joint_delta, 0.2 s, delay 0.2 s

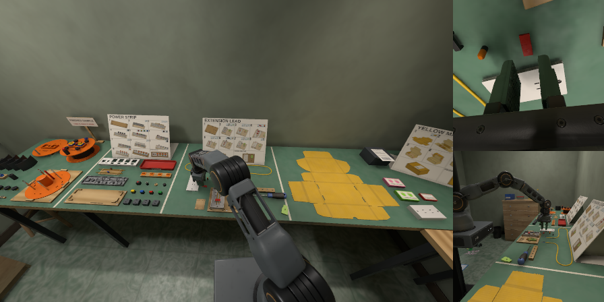R joints -28 60 65 0 55 -49, 574 274 43, -1 0 -100, -97 23 1, 24. Torso joints 508. Base. Camera 24 162 745, 75 -4 -66, -6 -100 0

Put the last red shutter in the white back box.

R511516525500459494500 B500500500
